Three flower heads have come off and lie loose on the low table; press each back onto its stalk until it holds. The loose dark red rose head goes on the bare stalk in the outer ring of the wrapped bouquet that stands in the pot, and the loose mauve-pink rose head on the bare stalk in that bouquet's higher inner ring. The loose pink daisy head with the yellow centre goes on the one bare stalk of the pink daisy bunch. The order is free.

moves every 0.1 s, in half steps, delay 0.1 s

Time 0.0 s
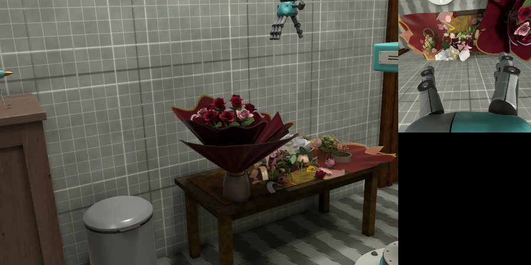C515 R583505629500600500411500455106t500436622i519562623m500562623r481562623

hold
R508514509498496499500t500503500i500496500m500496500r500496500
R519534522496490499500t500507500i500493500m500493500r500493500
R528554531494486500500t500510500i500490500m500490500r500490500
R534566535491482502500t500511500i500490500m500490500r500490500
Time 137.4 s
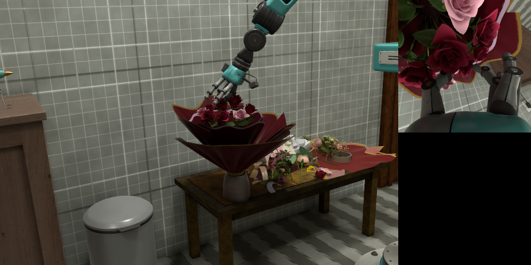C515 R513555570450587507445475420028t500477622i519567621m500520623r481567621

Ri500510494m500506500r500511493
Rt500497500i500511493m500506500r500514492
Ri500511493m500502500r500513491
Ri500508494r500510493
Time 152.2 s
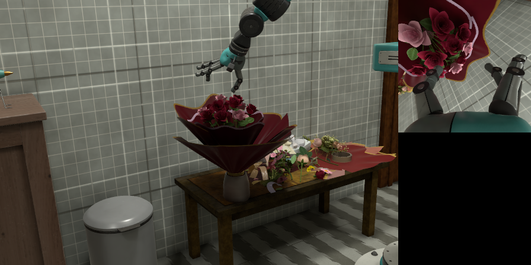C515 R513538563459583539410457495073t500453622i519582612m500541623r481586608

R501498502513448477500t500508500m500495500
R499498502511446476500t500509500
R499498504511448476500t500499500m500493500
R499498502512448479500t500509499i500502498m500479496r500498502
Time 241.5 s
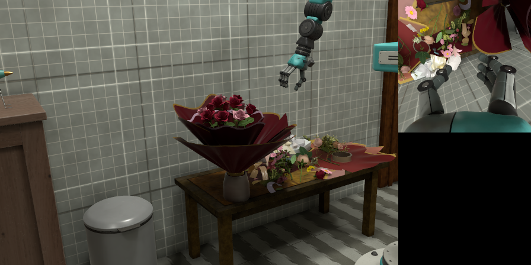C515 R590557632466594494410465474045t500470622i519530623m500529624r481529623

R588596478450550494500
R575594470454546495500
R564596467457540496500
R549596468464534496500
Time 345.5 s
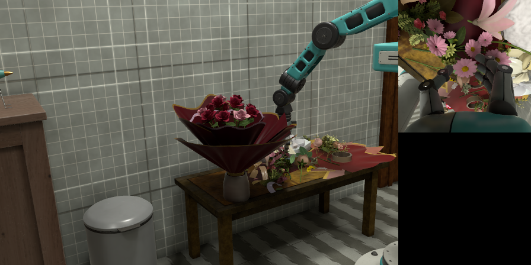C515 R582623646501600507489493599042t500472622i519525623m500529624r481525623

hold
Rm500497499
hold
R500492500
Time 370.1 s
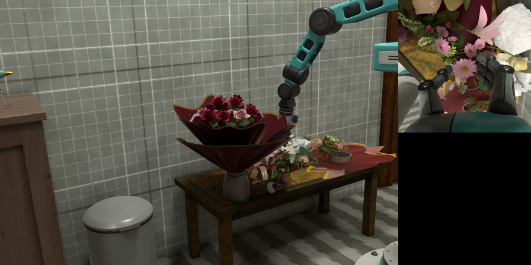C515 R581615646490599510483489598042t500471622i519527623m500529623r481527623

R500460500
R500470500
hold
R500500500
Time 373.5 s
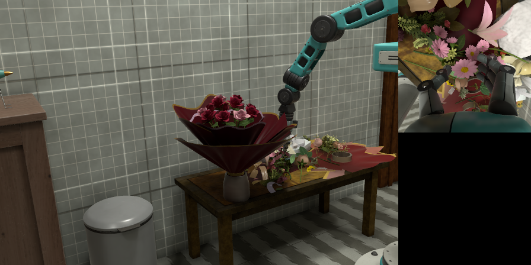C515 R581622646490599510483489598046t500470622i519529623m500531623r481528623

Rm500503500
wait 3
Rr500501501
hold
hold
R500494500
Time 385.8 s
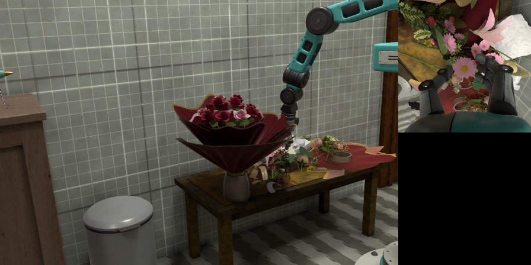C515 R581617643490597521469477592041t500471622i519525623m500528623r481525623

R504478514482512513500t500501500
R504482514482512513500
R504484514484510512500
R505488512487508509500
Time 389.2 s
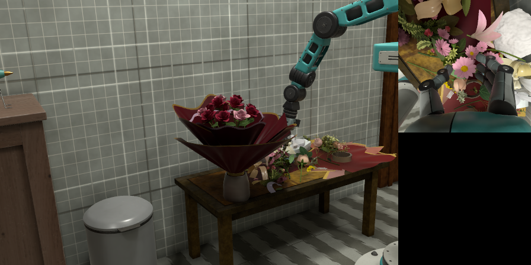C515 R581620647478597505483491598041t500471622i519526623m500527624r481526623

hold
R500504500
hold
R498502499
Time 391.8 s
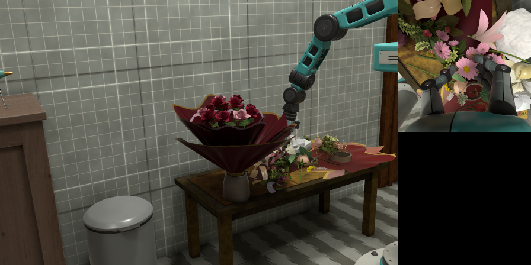C515 R580622647478597505483491598030t500478621i519522623m500523623r481521622

R500502500m500502501r500503501
Rt500497501i500502500
hold
hold
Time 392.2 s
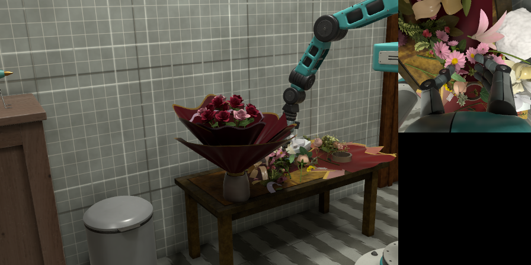C515 R580622647478597505483491598034t500475622i519524624m500524623r481524623

hold
hold
hold
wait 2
R502498501
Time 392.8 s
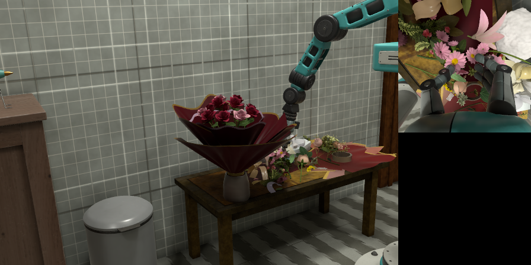C515 R580622647478597505483491598034t500475622i519524623m500524623r481524623

R502494501
R502490501
R501488502
R502488501
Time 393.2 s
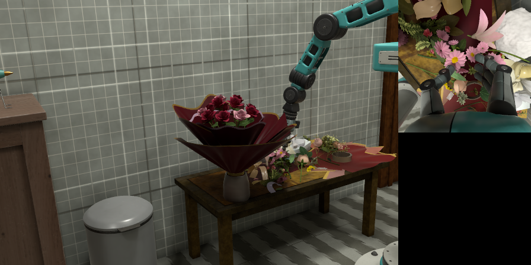C515 R581621647478597505483491598034t500475622i519524623m500524623r481524623

R502486499
hold
hold
hold
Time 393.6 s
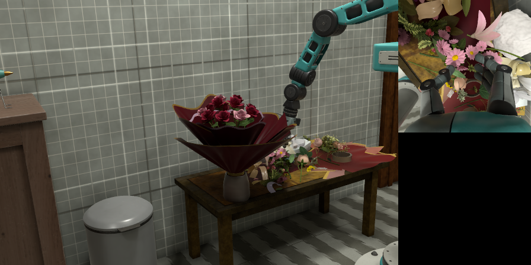C515 R581618647478597506483490598034t500475622i519524623m500524623r481524623

R501490498t500497500i500503500m500503500r500503500
R502482492t500493500i500507500m500507500r500507500
R501480488t500490500i500510500m500510500r500510500
R500480485t500488500i500511500m500512500r500512500
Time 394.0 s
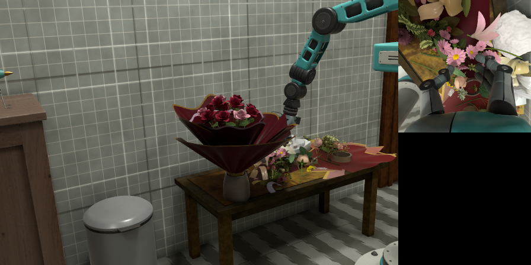C515 R581616646478597506483491598038t500473622i519526623m500526623r481526623

R498482487i500509500
R497486489
hold
hold
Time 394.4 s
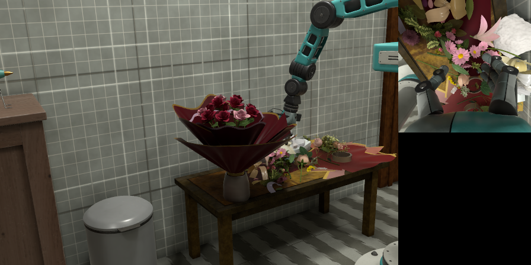C515 R581612643478597506483490598059t500463622i519537623m500537623r481537623

hold
hold
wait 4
R494508505510502501500t500502500i500499500m500499500r500499500
R488518511518504503500t500505500i500495500m500495500r500495500
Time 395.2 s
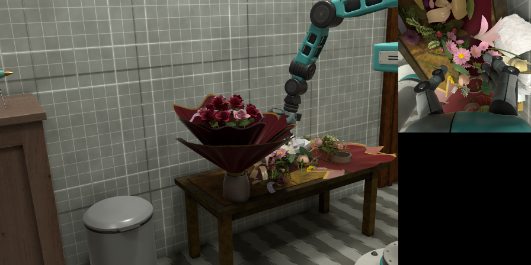C515 R581612643478597507483489598061t500462622i519538623m500538623r481537623

R486522513512502501500t500509500i500492500m500492500r500492500
R488522513t500511500i500489500m500489500r500489500
R493520508t500512500i500488500m500488500r500488500
R497516503t500511500i500488500m500488500r500488500
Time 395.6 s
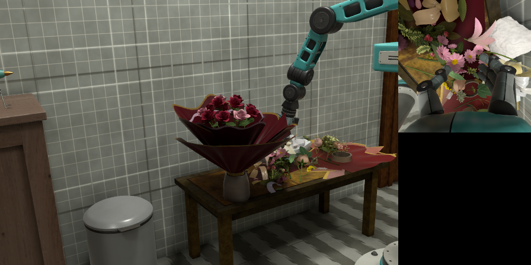C515 R578617646477596514484482597045t500469622i519530623m500530623r481529623

R500516500t500508499i500496499m500496499r500496499
R502514501t500501500i500499500m500499500r500499500
R503512503t500502500i500498500m500498500r500498500
R505508504t500506499i500496500m500496500r500496500
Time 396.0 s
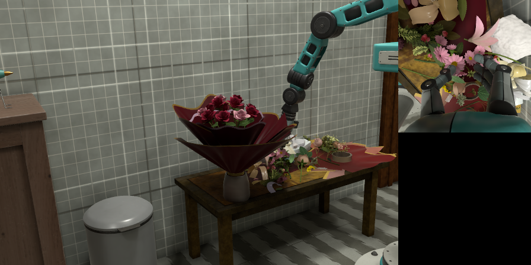C515 R578620646477596514484482597031t500477622i519523623m500523623r481523623

R507504504t500516495i500491498m500491498r500491498
R509500505t500501500i500498500m500498500r500498500
R509500505t500498501
R509500505
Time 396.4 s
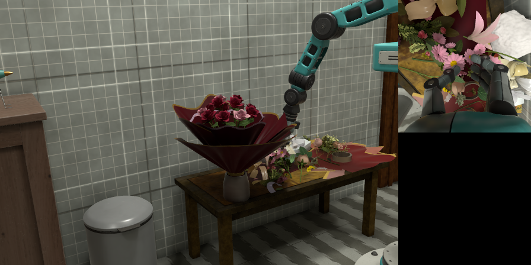C515 R580621647477596514484482597018t500484620i519518623m500517623r481517622

R509500505
R508500507r500501500
R509502505
R507504504
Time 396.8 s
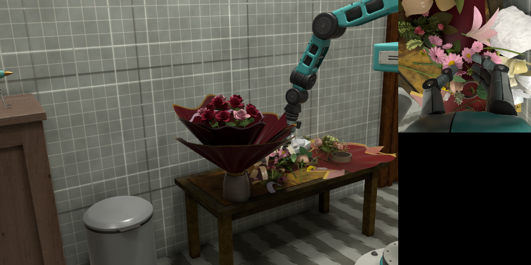C515 R582621649477596514484482597024t500480622i519519623m500519623r481519623

hold
R502500501
Rt500499500
hold
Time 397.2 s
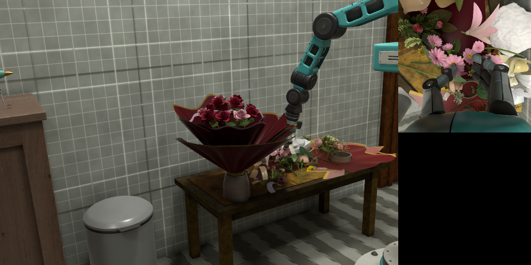C515 R583622649477596514484482597024t500480622i519519623m500519623r481519623

hold
hold
hold
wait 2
R496498499
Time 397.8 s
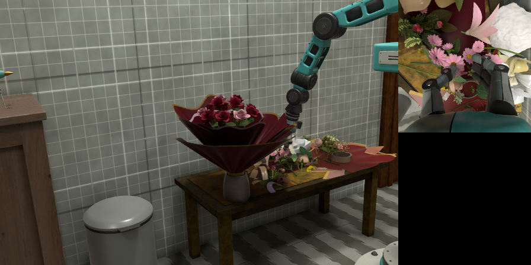C515 R583622649477596514484482597025t500479622i519519623m500519623r481519623

R493498496
R491498495
R493496496
R493496496
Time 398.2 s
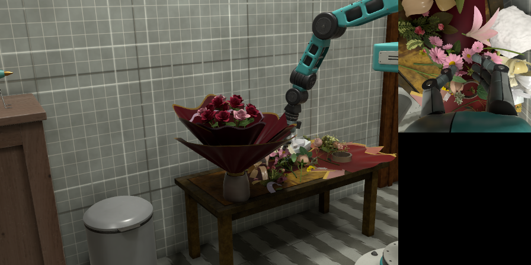C515 R581621648477596514484482597025t500479622i519519623m500519623r481519623

R491496495
R492496493
R495492494
R501482496
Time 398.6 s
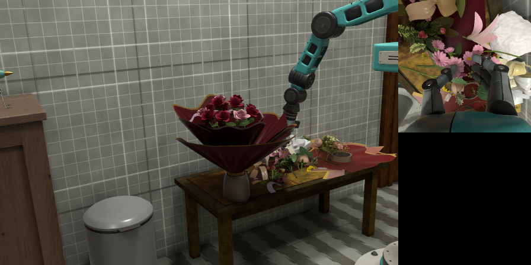C515 R580620647477596514484482597025t500479622i519519623m500519623r481519623

R506474495
R509468492492498500500
R510468488482496497500
R506482493
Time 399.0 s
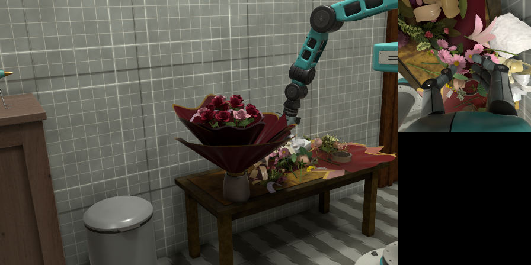C515 R581615646477597511484485597025t500479622i519519623m500519623r481519623

R502494499
R501500498498500499500
hold
hold
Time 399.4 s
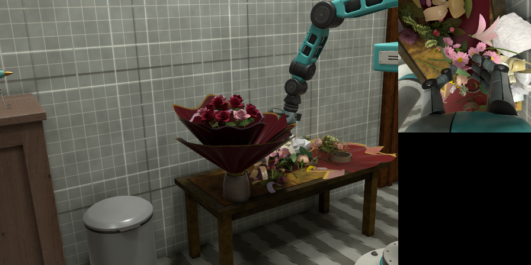C515 R582612645478597506482490598025t500479622i519519623m500519623r481519623

hold
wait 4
R501506498504494495500t500499500i500502500m500502500r500501500
R503512497510488488500t500496500i500505500m500505500r500505500
R504514495514486481500t500492500i500508500m500509500r500508500
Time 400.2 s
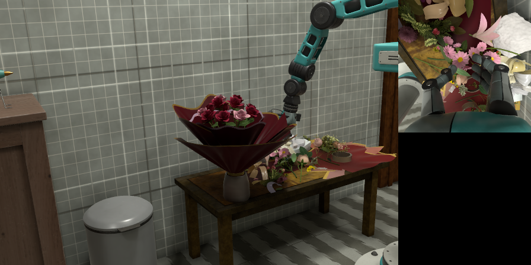C515 R582614644481598507479489597026t500478622i519520623m500520623r481520623

R502514494515484477500t500489500i500511500m500511500r500511500
R501516496515480477500t500488500i500512500m500512500r500512500
R502518494515480477500
R499520496517482478500
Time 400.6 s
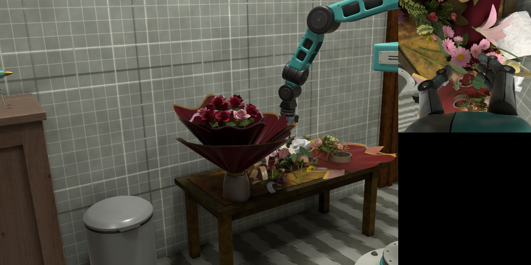C515 R583617644495599516464483592048t500468622i519531623m500531623r481531623

R499520496515482477500
R499518498511486482500t500498500
R499518498510490488500
R499518498506494493500
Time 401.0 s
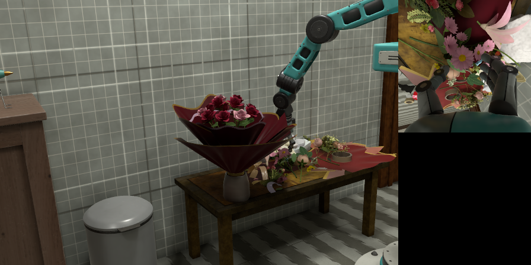C515 R583621643507596526450480585055t500465622i519535623m500534623r481534623

R498516499
hold
R500502500
hold
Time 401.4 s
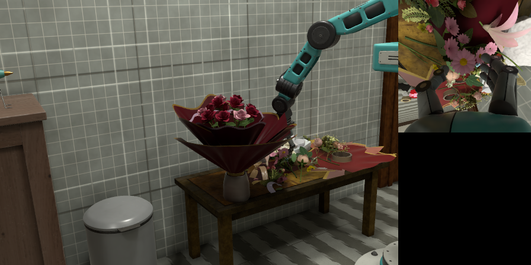C515 R582624643508596528448480583055t500464622i519535623m500535623r481535623

hold
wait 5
R498506499
R496510501
R498510501
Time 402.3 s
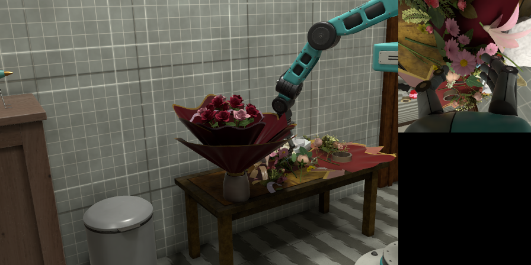C515 R582625643508596528449480583055t500464622i519535623m500535623r481535623

R498510499
R498508499
R498506499
hold
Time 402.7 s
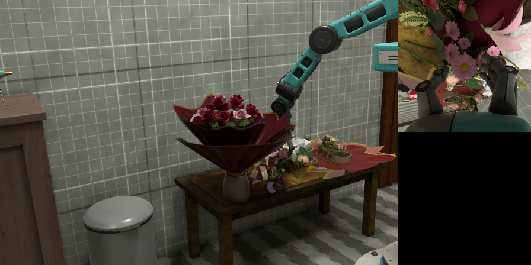C515 R582627643508596528449480583055t500464622i519535623m500535623r481535623

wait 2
Rt500504500i500497500m500497500r500497500
Rt500505500i500495500m500495500r500495500
hold
Rt500505500i500495500m500495500r500495500
Rt500503500i500499500m500499500r500499500
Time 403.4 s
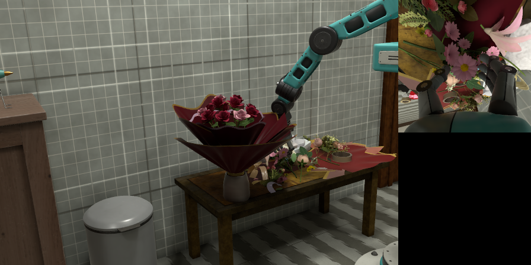C515 R581627643508596528449480583049t500467622i519531623m500531623r481531623

Rt500506499i500498500m500497500r500498500
Rt500507498i500498499m500496499r500498499
Rt500508498i500496499m500494499r500496499
Rt500507499m500493499
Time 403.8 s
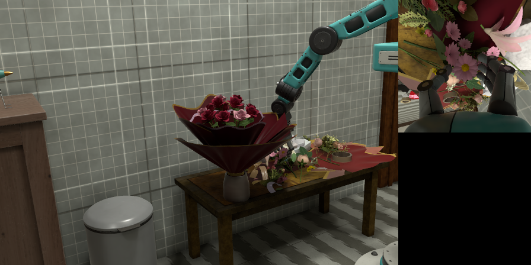C515 R581627643508596528449480583045t500471621i519528623m500531623r481528623

Ri500497500r500497500
Rm500492499
Rm500493499
Rt500503500m500494499
Rt500502500r500501500
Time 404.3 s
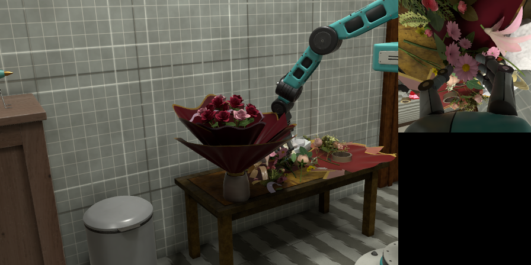C515 R581627643508596528449480583043t500473621i519525623m500531623r481525622

Rt500501500i500501500m500495499
Rt500501500m500496500
Ri500502500
Rt500501500r500501500
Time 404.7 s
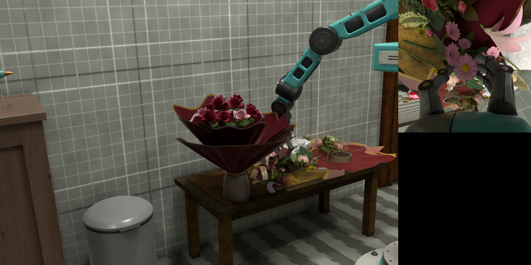C515 R581627643508596528449480583043t500472622i519525623m500530623r481526622

hold
Rt500500501
Rt500501500
Rt500501500
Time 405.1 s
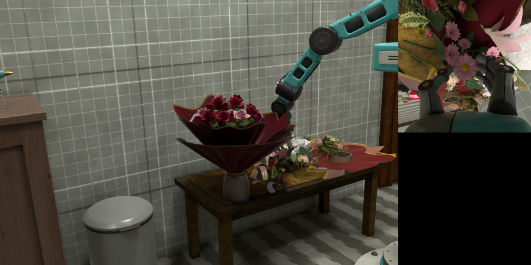C515 R581627643508596528449480583043t500471622i519527623m500529623r481526622

Rt500501500m500498500r500501501
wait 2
R501498502
hold
R501496504
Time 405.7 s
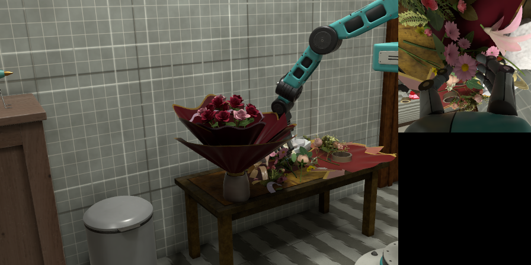C515 R582626643508596528449480583043t500471622i519527623m500529624r481527623

R501494504
R501494504
R501496504
R503496505
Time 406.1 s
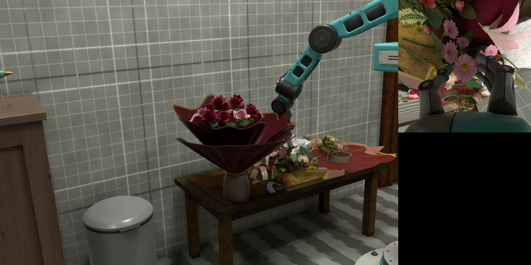C515 R582625644508596528449480583043t500471622i519527623m500529624r481527623

R503494503
R501494502
R499496502
R499498502
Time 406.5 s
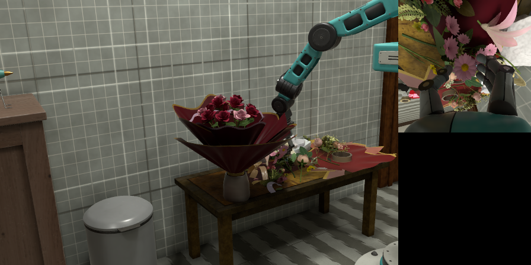C515 R582624645508596528449480583043t500471622i519527623m500529624r481527623

hold
hold
hold
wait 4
R500496500
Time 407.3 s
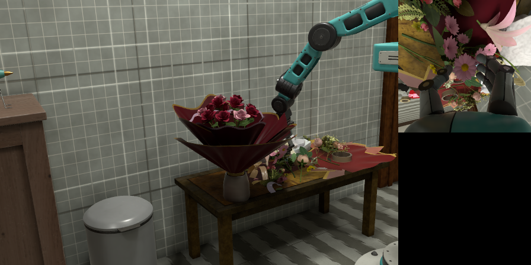C515 R582624645508596528449480583043t500471622i519527623m500529624r481527623

R500494500
R502490501
R505488497
R507484496498502501500
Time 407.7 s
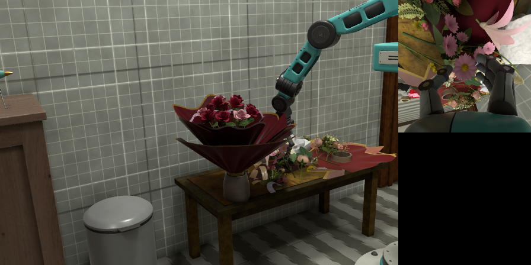C515 R583622645508596528449480583043t500471622i519527623m500529624r481527623

R509482496497504503500
R514484496494508507500
R516484494491510510500
R519484491490512512500
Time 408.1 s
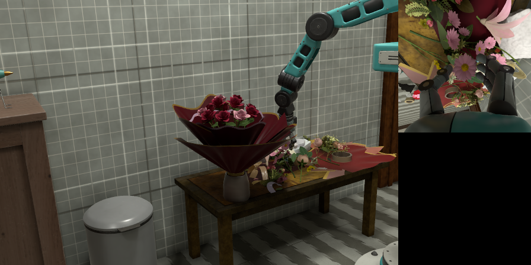C515 R585619644506597525453481586043t500471622i519527623m500529624r481527623

R522488488488512513500
R525492486488514513500
R527496485488514513500
R530500482485514514500
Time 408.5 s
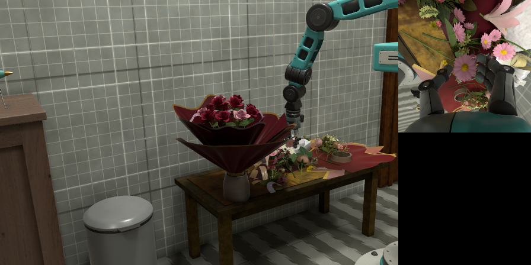C515 R590616641498599516463484592043t500471622i519527623m500529624r481527623

R531502480487516517500
R533506478487516515500
R533510478487514515500
R534514477487514515500
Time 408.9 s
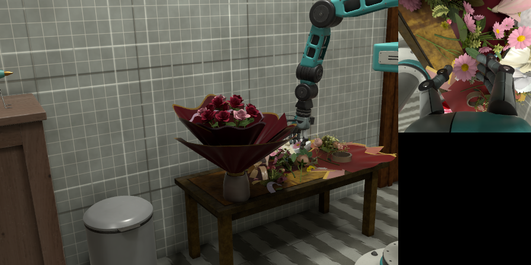C515 R597617636488599507476490597043t500471622i519527623m500529624r481527623

R534518475488514513500
R534522477488512511500
R532524476490510512500
R530526475493508510500
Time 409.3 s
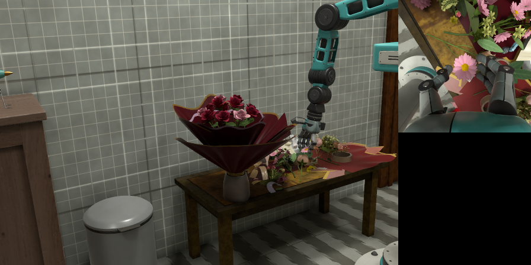C515 R604622631478598500486497599043t500471622i519527623m500529624r481527623

R528528475494506507500
R526530476
R523530480
R518530482
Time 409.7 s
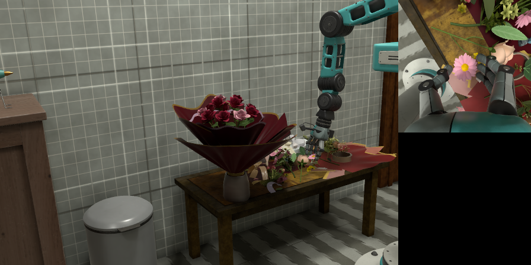C515 R610628626474597498490500600043t500471622i519527623m500529624r481527623

R515532484
R512532487
R510530488500502500500
R507528492
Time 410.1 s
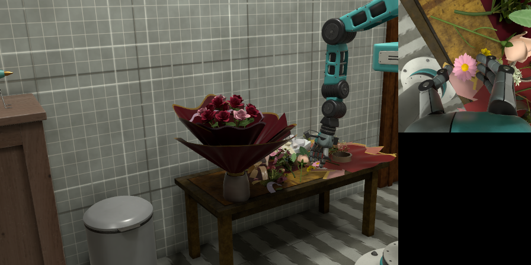C515 R613635622474597498490500600043t500471622i519527623m500529624r481527623

R506524495
R503516497
hold
hold
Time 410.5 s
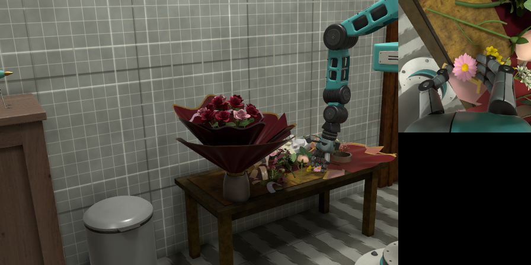C515 R614639621474597498491500600043t500471622i519527623m500529624r481527623

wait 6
R500506500
R500514500
R500514500
R500510500
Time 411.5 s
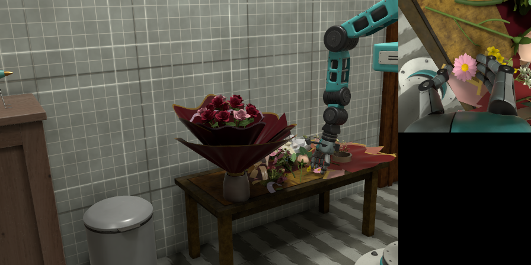C515 R614641621474597498491500600043t500471622i519527623m500529624r481527623

R500506500
R500504500
R500504500
hold
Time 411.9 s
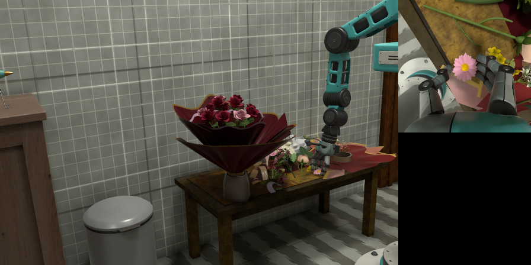C515 R614642621474597498491500600043t500471622i519527623m500529624r481527623

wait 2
Rt500501500m500499500
Rt500501500m500499500
Rt500499500m500501500r500501500
Ri500501500
Rt500498500i500502500m500502500r500502500
Rt500498500i500503500m500502500r500502500
Rt500494500i500506500m500505500r500506500
Ri500506501m500505500r500506500
